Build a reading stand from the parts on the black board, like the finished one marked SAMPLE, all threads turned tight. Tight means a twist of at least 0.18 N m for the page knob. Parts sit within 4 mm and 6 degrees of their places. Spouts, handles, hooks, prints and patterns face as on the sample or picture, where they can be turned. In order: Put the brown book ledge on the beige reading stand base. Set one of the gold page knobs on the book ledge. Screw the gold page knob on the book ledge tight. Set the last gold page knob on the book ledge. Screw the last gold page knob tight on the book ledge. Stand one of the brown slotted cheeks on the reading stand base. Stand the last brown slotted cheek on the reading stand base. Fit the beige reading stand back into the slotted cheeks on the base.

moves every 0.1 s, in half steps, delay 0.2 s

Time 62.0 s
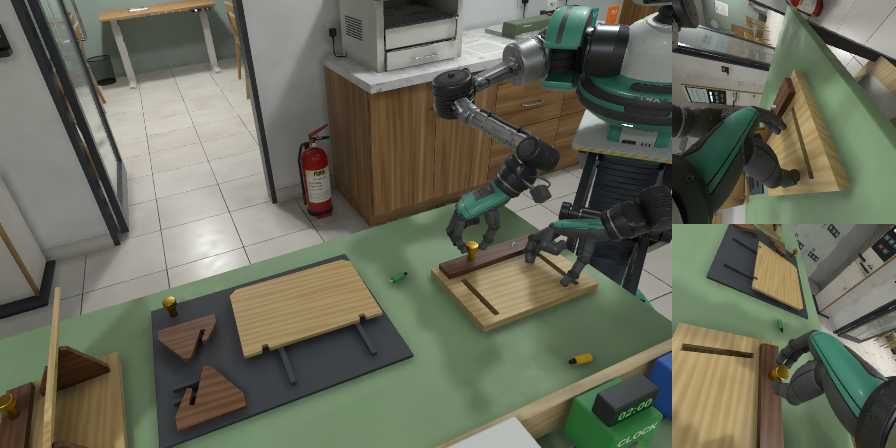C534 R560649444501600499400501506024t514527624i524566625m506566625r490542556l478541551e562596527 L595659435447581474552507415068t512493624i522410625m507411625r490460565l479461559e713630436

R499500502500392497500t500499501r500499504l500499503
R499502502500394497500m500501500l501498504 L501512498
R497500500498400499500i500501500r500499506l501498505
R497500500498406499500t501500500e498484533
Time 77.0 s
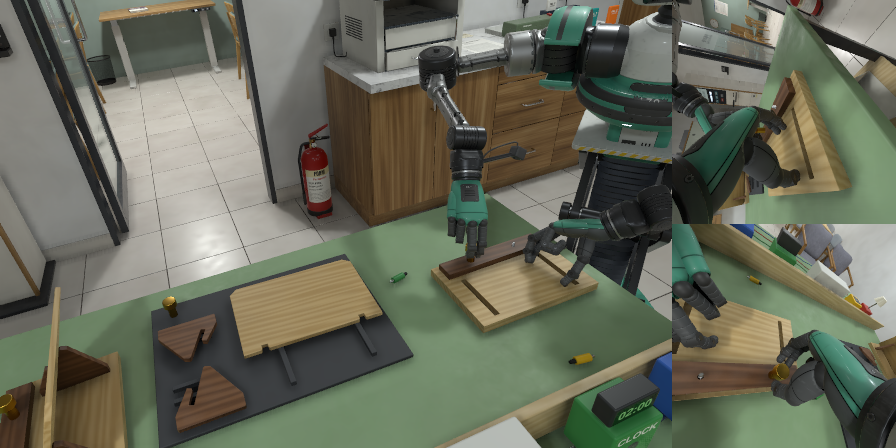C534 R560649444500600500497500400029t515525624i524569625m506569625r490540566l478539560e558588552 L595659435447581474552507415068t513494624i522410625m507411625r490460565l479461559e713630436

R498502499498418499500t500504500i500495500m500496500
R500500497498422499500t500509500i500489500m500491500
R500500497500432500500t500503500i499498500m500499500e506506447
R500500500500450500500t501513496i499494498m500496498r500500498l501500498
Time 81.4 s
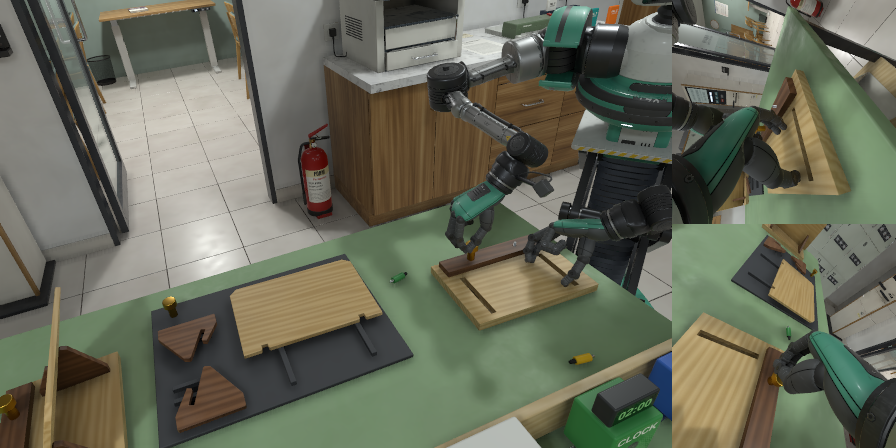C534 R558649444500600500401500483000t529554616i521556623m506556623r490543556l478542551e560594531 L595659435447581475552507415069t513495624i522411625m507411625r490460565l479461559e713630436

R507500498500520500500t488482508i501503502m501503503r500497510l501497509
R507500498500508497500m502504503
R507500498t488483506i501503501
Rt490484505m502502501r500500502l500500502
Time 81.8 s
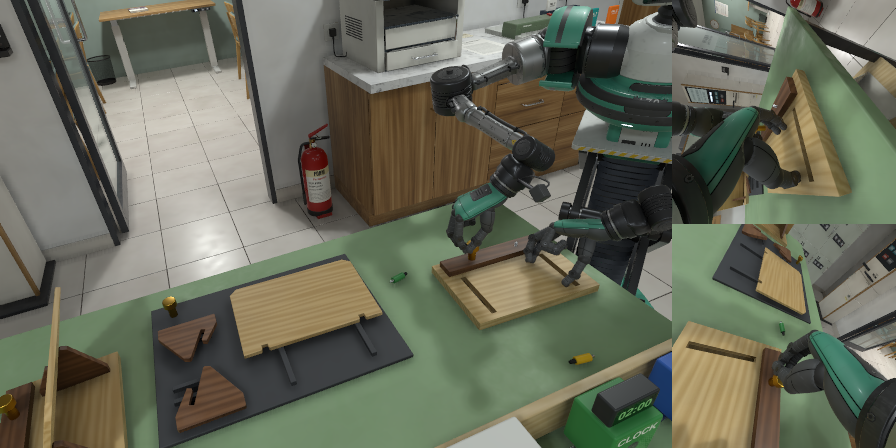C534 R559649444499600499400499500000t529551618i523556624m505556624r490542557l478541552e562595527 L596659435447581475552507415070t513495624i522411625m507411625r490460565l479461559e713630436

Rt488485504m500500499r500500501
R500500500500500500500t487485503m500499499 L500500500500500500500
Rt487489502
Rt488492501
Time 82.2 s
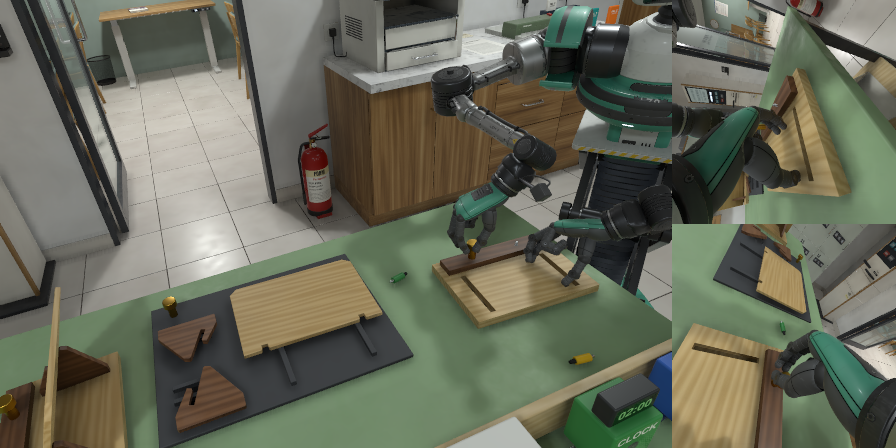C534 R559649443500600499400500501007t521537624i524559625m507560626r490540566l479539559e562595526 L596659435447581475552507415069t513494624i522409625m507411625r490460565l479461559e713630436

Rt489495501
hold
Ri500501500m500501500
R502500501t494496500
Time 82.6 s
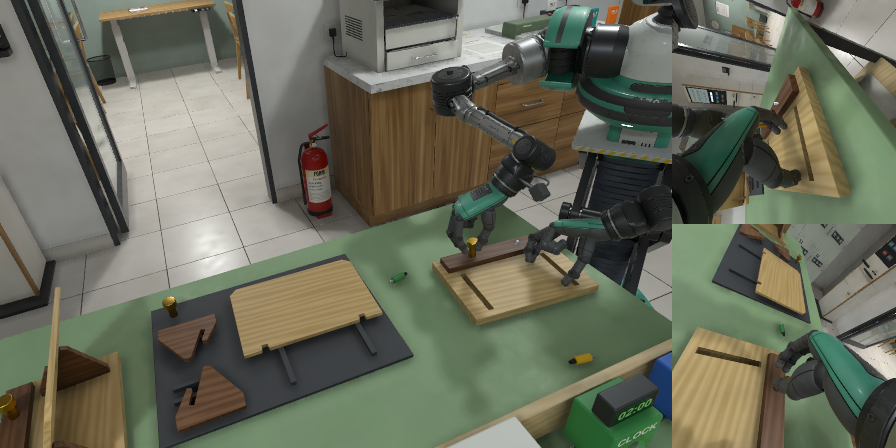C534 R559648443500600498400500502013t513531625i524559625m507559625r490540566l479539559e562595526 L596659435447581475552508415069t514494624i523410625m507411625r490460565l479461559e713630436

R501498498t495499499i500500501m499500500
R503494497t497496499i500503500m500503500
R501488498t499498499m500503500 L498500499
R500478500t501498499 L500498500
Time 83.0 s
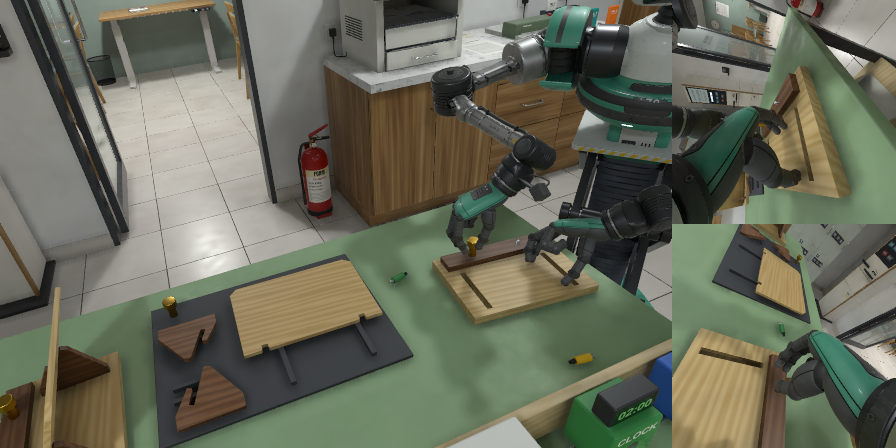C534 R559648442500600499400500502016t510529625i524560626m506560625r490540566l479539559e562595526 L596659435447581475552508415069t514494624i523410625m507411625r490460565l479461559e713630436

R500468503t503501500 L500496500
R500460503497494503500t505504500 L504484501
R502454501494486510500t505504500 L509470505t500498500m500501500r500500501l500500501
R503458497491480516500 L510458504503494500500t500493500i500505500m500506500
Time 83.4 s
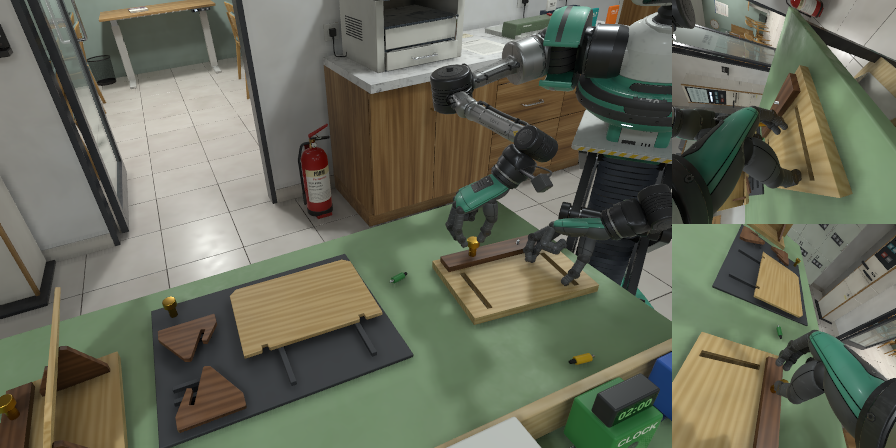C534 R559644443500600499400500501020t510527624i524562625m507562625r490540566l479539559e562593526 L595658435447581475552507415068t515494624i524411626m507411625r490460565l479461559e713630436

R501470496489476519500 L507452498507486498500t500487500i500511500m500512500
R500478494487474521500 L499458489510478495500i500511500m500512500
R500480494487474521500 L490470481512472495500t500496500i500510500m500505500
R501480493487474521500 L486480480515468495500t500498500m500504500
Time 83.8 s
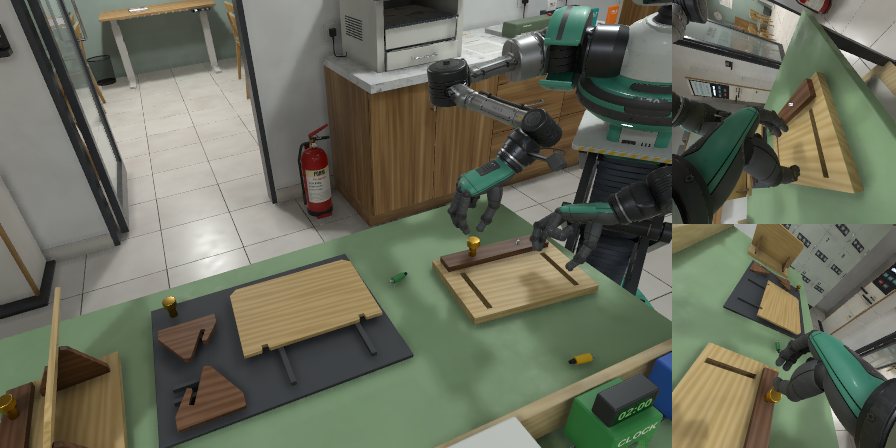C534 R558635442489599490402487486017t515531624i524562625m507563625r490540566l479539559e560591530 L597649435450583474558509419052t515486624i524418626m507419625r490460566l479461559e714628434

R501478493487472521500e492488530 L484482478517466493500t501500500i500501500m500501500
R500478494487472521500 L484482478515466495500t501492499i500503499m500505499r500500499l500500499
R500480494487474521500 L484482478515466495500t500501500i500501500m499500500r500500501l500501500
R500480494487474521500 L486482477515466495500t500494499i500505499m500504499r500500499l500500499
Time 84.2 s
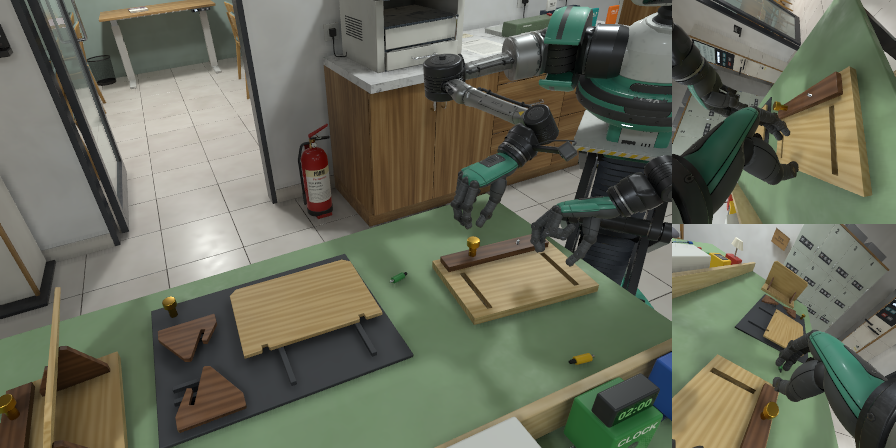C534 R558630440476595478410470469017t515531624i524562625m507563625r490540566l479539559e559589536 L595645430461588473575514436043t515482624i524425626m507424625r490460566l479461559e711626434

R500480494487474521500 L486482477515466495500t500502501i500499501m500499501r500500501l500500501
R500482494487474521500 L486482477514466493500i500499500
R498480493487472521500 L484482478514468493500
R497480495486472522500 L483482477515468495500t500501500
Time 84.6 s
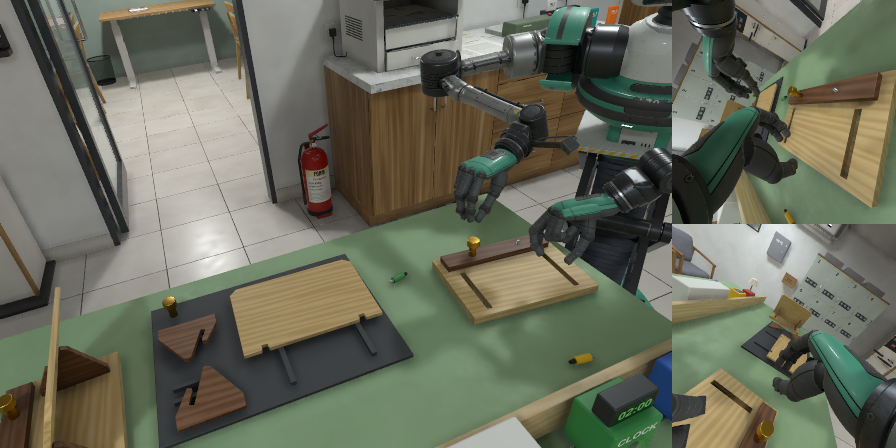C534 R558626438468588464423454456017t515531624i524562625m507563625r490540566l479539559e558589544 L592642425471593475590517459037t515479624i524427626m506427625r490460566l478461559e706625434

R498482496486474522500 L483482477515466495500
R500482494486474519500 L486482477515466495500
R498480493486472519500 L487482475514466493500
R498480493487472521500 L486482477514468493500
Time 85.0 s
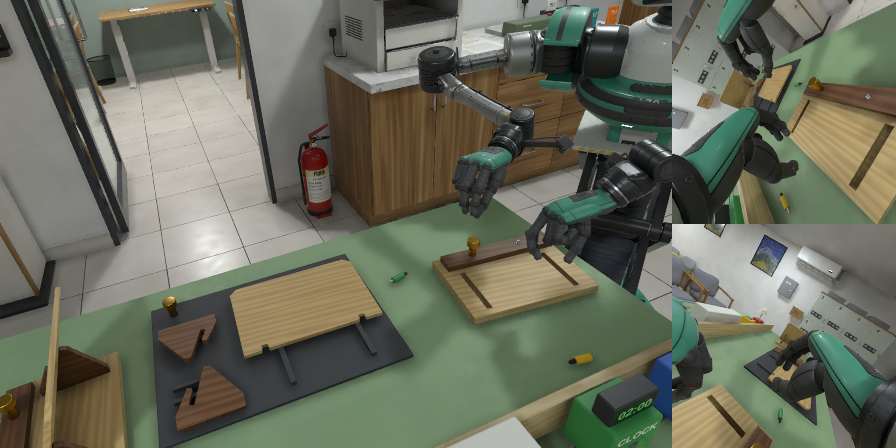C534 R557622436463579451439440449017t515531624i524562625m507563625r490540566l479539559e558589552 L589639421480596480597516480040t515481624i524426625m506425626r490460566l478461560e700622434

R497480495487474521500 L486482477514468496500
R498482496489476519500 L486482477514466496500
R498486496490480515500 L484482476514466493500
R498492499494488510500 L486482477514468493500
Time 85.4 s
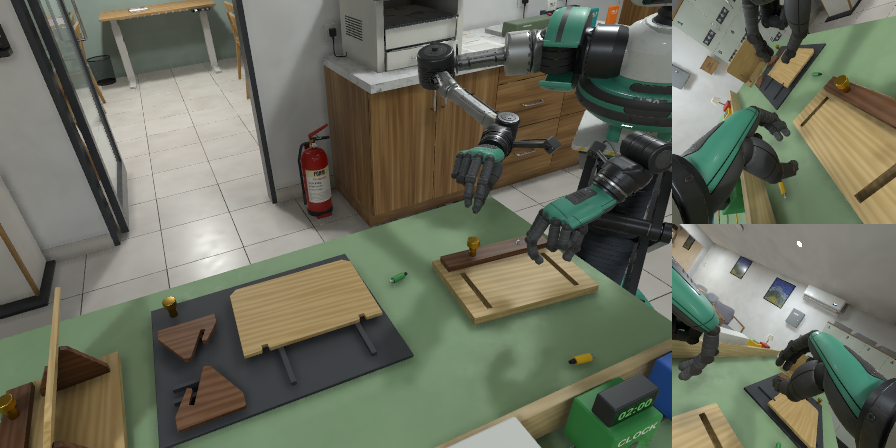C534 R557617434463568437460427445017t515531624i524562625m507563625r490540566l479539559e558589559 L586635416489599487599512506040t515481624i524426625m506425626r490460566l478461560e693619435

L487482475515468495500
R500498500500498500500 L487484478514470496500
L489486482511474496500
L494492489505484497500
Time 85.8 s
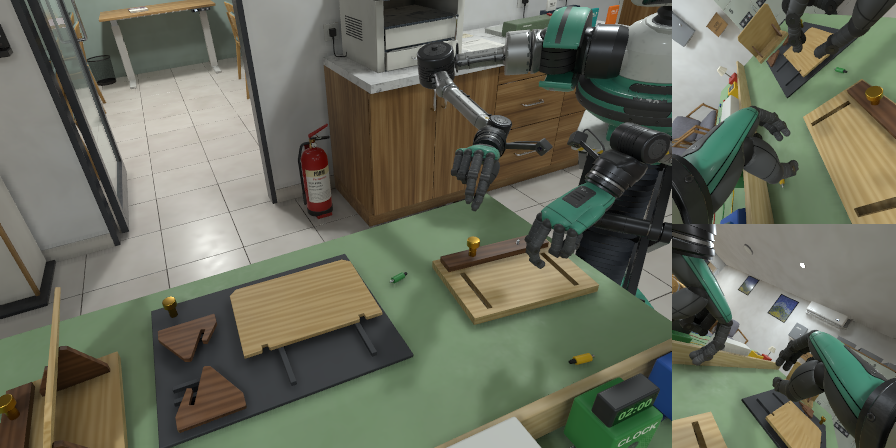C534 R556615433464562430471422445017t515531624i524562625m507563625r490540566l479539559e559589562 L583631411497600498594504533040t515481624i524426625m506425626r490460566l478461560e686613436

hold
L500498500500498500500
hold
hold
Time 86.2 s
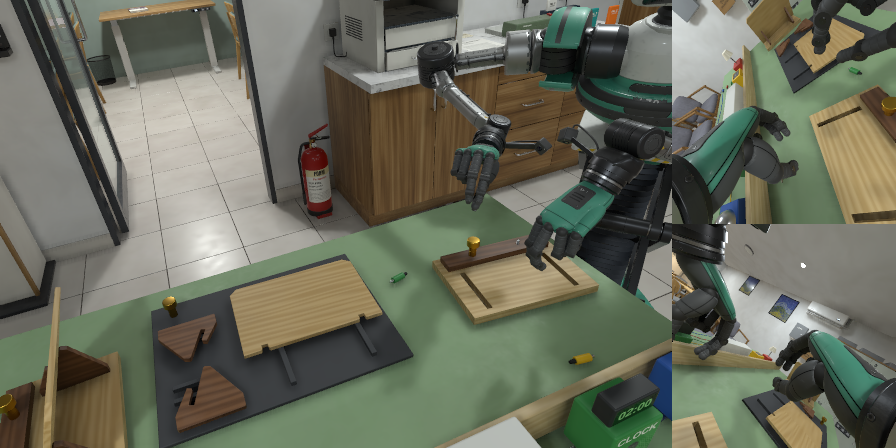C534 R556615433465562430471422445017t515531624i524562625m507563625r490540566l479539559e559589562 L581630409499600501590501543040t515481624i524426625m506425626r490460566l478461560e682609437

L500500500
hold
R503498500
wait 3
B499498500
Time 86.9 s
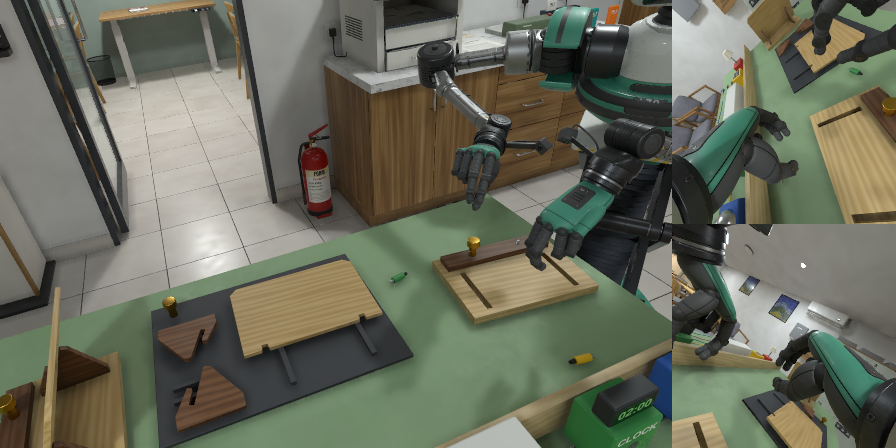C534 R557615433465562430471422445017t515531624i524562625m507563625r490540566l479539559e559589562 L581630409498600501590501543040t515481624i524426625m506425626r490460566l478461560e682609437

B495494501
B489487501
B483480501
R499496507497500500500 B478474501
B474470501
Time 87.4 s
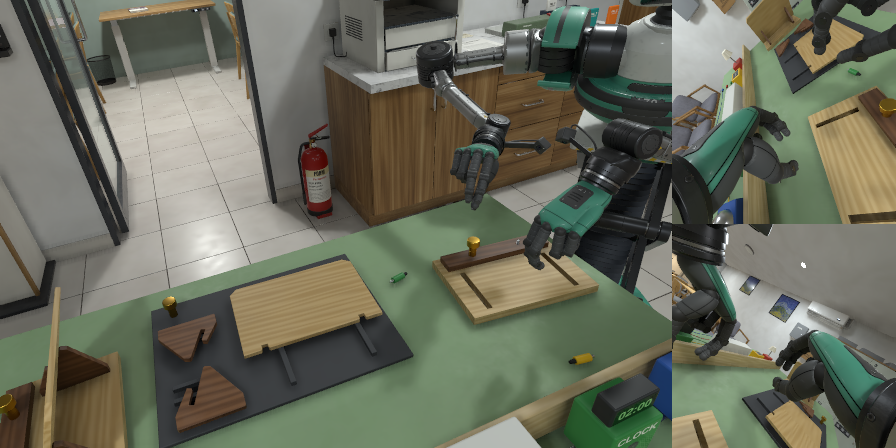C534 R556615434465563430471422444017t515531624i524562625m507563625r490540566l479539559e558589565 L581630410498600502590501543040t515481624i524426625m506425626r490460566l478461560e681609440

B471466501
B469463501
B467461502
B467461502
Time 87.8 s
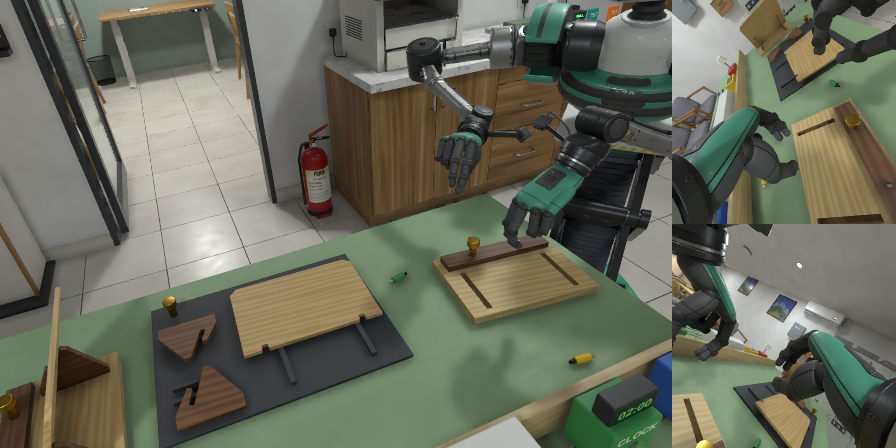C534 R551615451465562430472421445017t515531624i524562625m507563625r490540566l479539559e553589580 L576630427498600501590501543040t515481624i524426625m506425626r490460566l478461560e677609455

B467461502
B469463501
B471466501
B475470501
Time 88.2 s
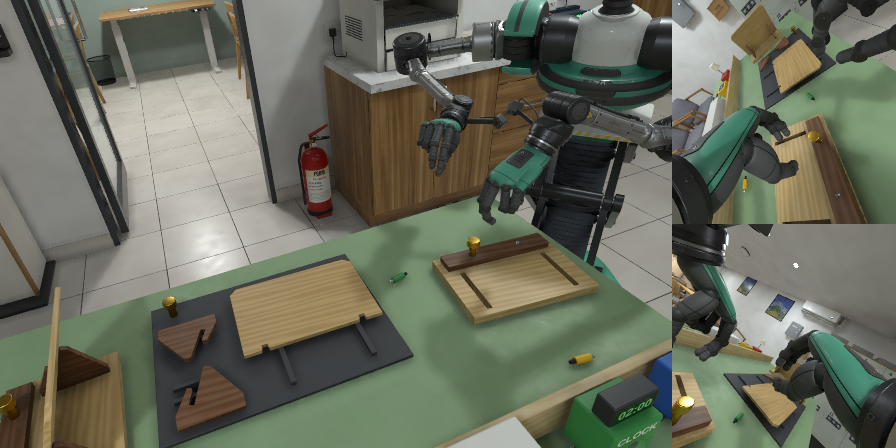C534 R545615472465562429472421445017t515531624i524562625m507563625r490540566l479539559e546589600 L570630448498600501590501544040t515481624i524426625m506425626r490460566l478461560e670609476

B478474501
B483480501
B488486501
B494493500
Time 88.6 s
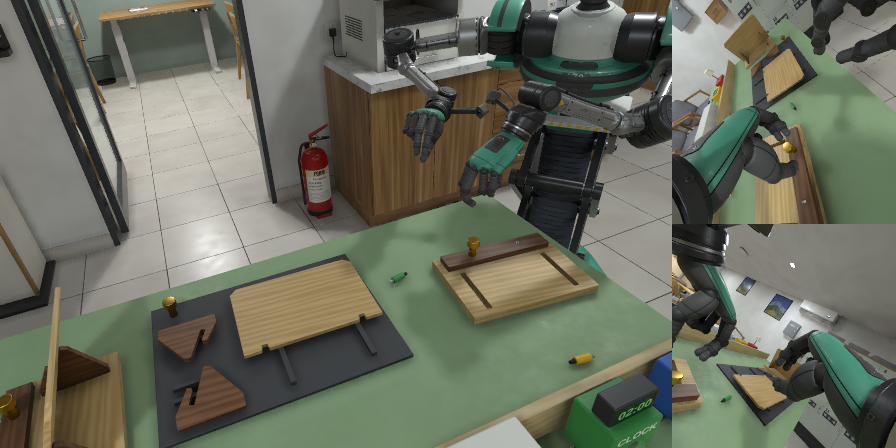C534 R540615488466562429472421445017t515531624i524562625m507563625r490540566l479539559e540589616 L565630464498600501590501544040t515481624i524426625m506425626r490460566l478461560e665609492

B499496500
B503491500
B505482501
B506472501
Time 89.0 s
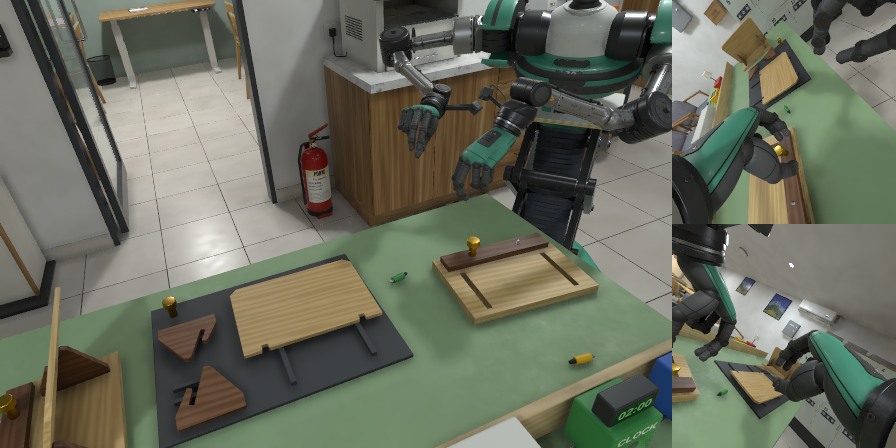C534 R538615492466562429472421445017t515531624i524562625m507563625r490540566l479539559e538589621 L563630469498600501590501544040t515481624i524426625m506425626r490460566l478461560e663609497

B508463502
B510455502
B511449503
B513444503
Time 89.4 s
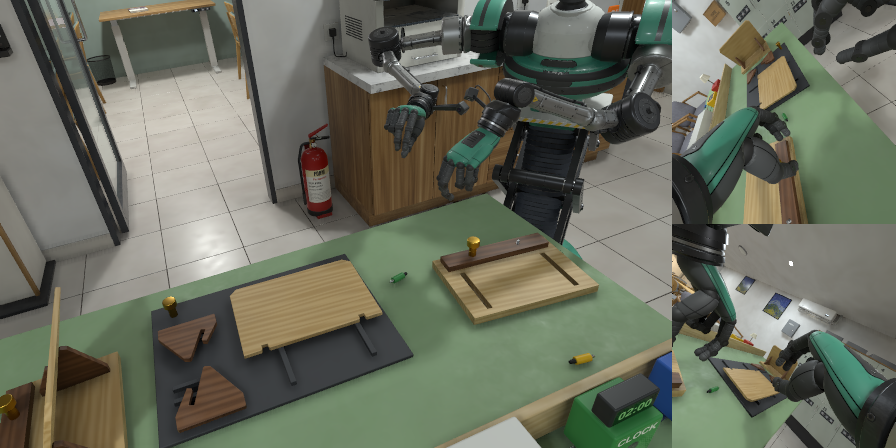C534 R528615495466562429472421445017t515531624i524562625m507563625r490540566l479539559e528589624 L553630471498600501590501544040t515481624i524426625m506425626r490460566l478461560e653609501

B514439503
B515435503
B515432503
B516431503
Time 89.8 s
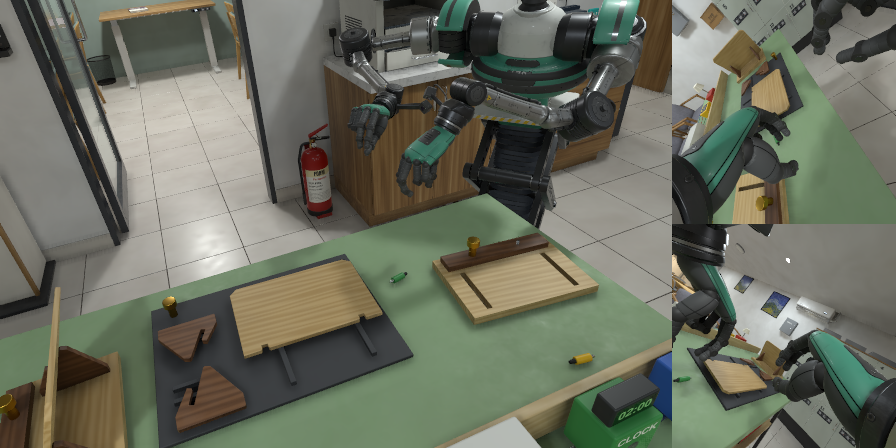C534 R506615501466562429473421444017t515531624i524562625m507563625r490540566l479539559e505589630 L531630478498600501589501545040t515481624i524426625m506425626r490460566l478461560e631609508

B516431504
B515432504
B515435503
B514439503
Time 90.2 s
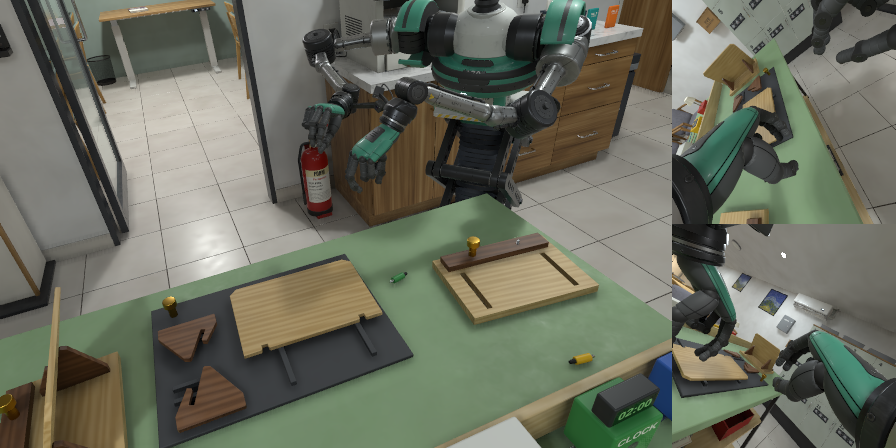C534 R478615509467562429473421444017t515531624i524562625m507563625r490540566l479539559e476589638 L504630486498600501589501546040t515481624i524426625m506425626r490460566l478461560e603609517

B513444503
B511450502
B509458502
B508466502
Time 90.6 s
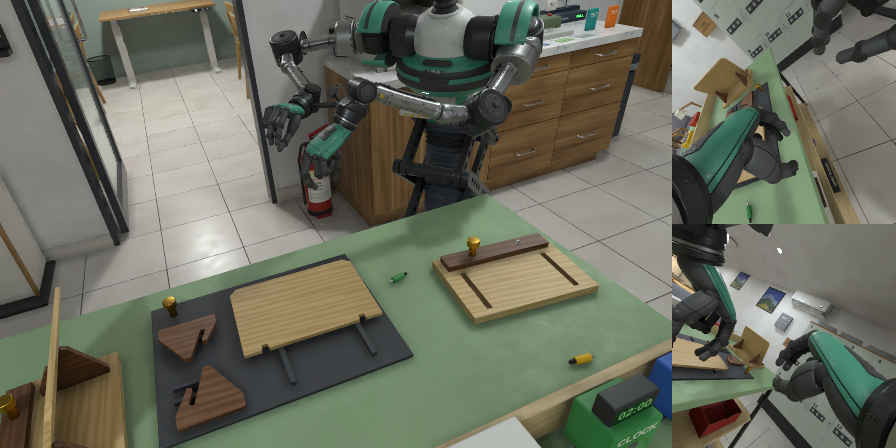C534 R453615516468562428474421444017t515531624i524562625m507563625r490540566l479539559e450589645 L479630493499600501588501547040t515481624i524426625m506425626r490460566l478461560e578609525

B506474501
B504482500
hold
hold
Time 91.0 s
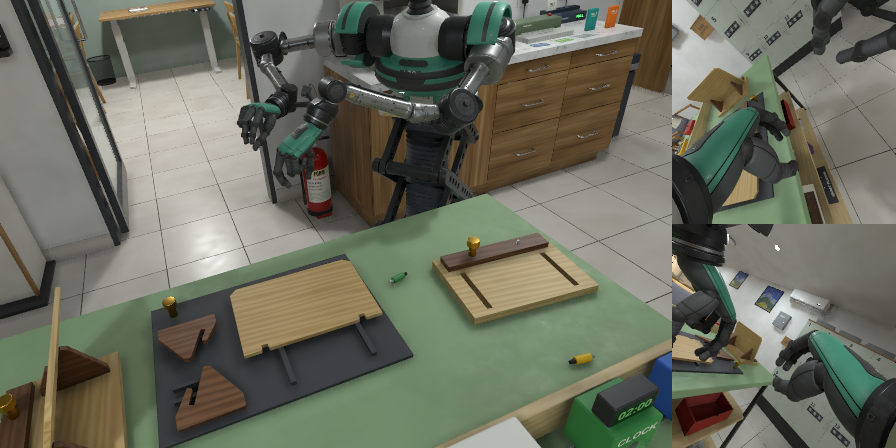C534 R438615520468562428474421444017t515531624i524562625m507563625r490540566l479539559e434589649 L464630497499600501588501547040t515481624i524426625m506425626r490460566l478461560e564609530

hold
hold
hold
hold
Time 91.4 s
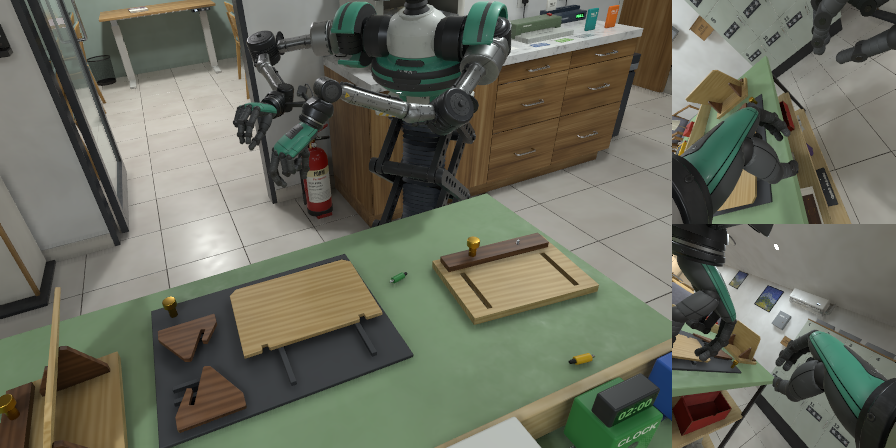C534 R437615521468562428474421444017t515531624i524562625m507563625r490540566l479539559e433589649 L463630498498600501588501547040t515481624i524426625m506425626r490460566l478461560e562609531

hold
hold
hold
B501500500
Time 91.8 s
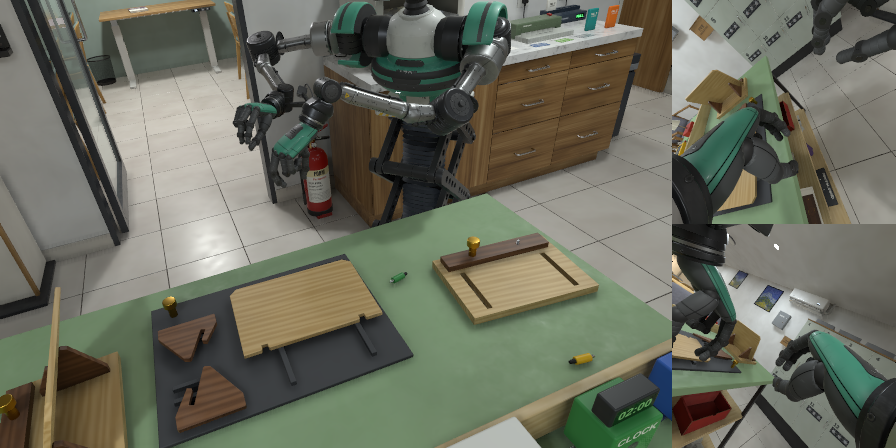C534 R437615521468562428474421444017t515531624i524562625m507563625r490540566l479539559e433589649 L463630498498600501588501547040t515481624i524426625m506425626r490460566l478461560e562609531

B504499500
B509498500
B513497501
B516496501
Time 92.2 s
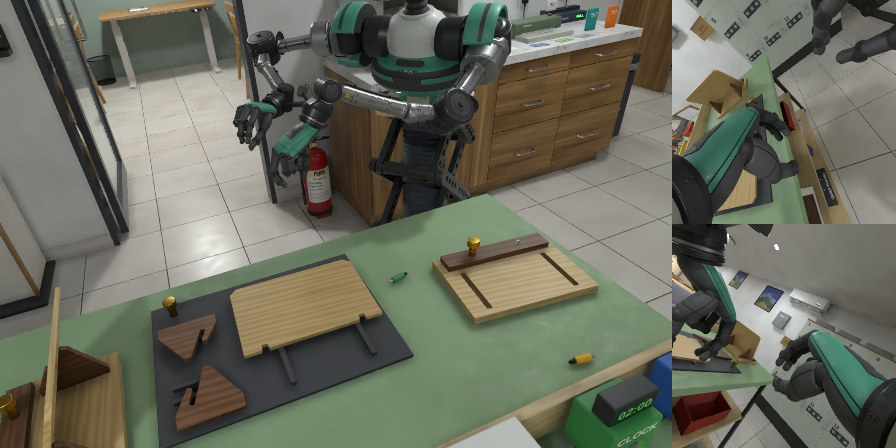C534 R437614521468562428474421444017t515531624i524562625m507563625r490540566l479539559e432589649 L463630498498600501588501547040t515481624i524426625m506425626r490460566l478461560e562609530

B520495501
B523494501
B526493501
B529492502
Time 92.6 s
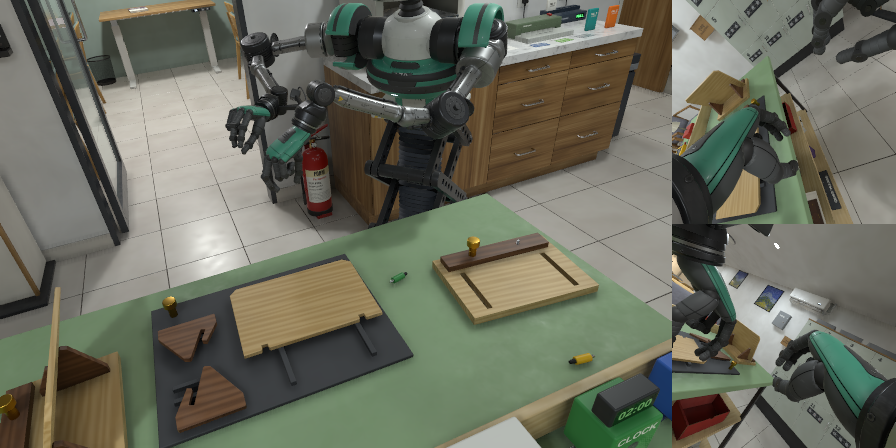C534 R433615516468562428474421444017t515531624i524562625m507563625r490540566l479539559e427589644 L459630493498600501588501548040t515481624i524426625m506425626r490460566l478461560e557609525

B532492502
B534492502
B536491501
B538490502
